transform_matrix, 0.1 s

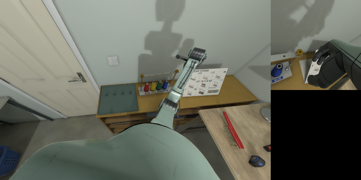R 783 -114 344, 1 0 -100, 96 -28 1, 45, tips 20 24 149, 31 88 150, 8 89 150, -13 48 80. Base. Head 24 54. Camera 97 30 865, 54 24 -81, 41 -91 0
matrix: 0.276 0.961 0.012 0.783 0.961 -0.276 -0.002 -0.114 0.001 0.012 -1.000 0.344; gripper: 0.045; thumb: 0.020 0.024 0.149; index: 0.031 0.088 0.150; middle: 0.008 0.089 0.150; ring: -0.013 0.048 0.080
base: 0.000 0.000 0.000
head: 0.420 0.937

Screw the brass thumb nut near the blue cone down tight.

matrix: 0.276 0.961 0.001 0.769 0.961 -0.276 -0.002 -0.123 -0.001 0.002 -1.000 0.343; thumb: 0.020 0.025 0.149; middle: 0.008 0.088 0.150; ring: -0.013 0.049 0.079
